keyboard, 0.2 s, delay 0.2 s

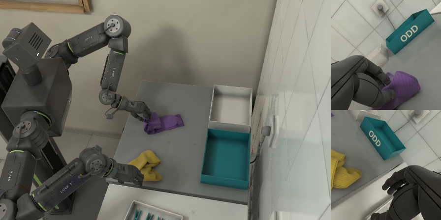R -190 1028 579, 0 100 0, 99 0 14, 44, tips 12 11 104, 18 67 105, 3 68 106, -10 68 102, -23 70 92. L -157 1100 919, 37 93 -5, -92 37 12, 2, tips 14 -34 103, 18 -48 105, 3 -48 105, -10 -44 102, -24 -45 92. Base. Camera 1160, -5 75 66, 100 6 0

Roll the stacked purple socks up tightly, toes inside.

L> a11 f12 e1 x2
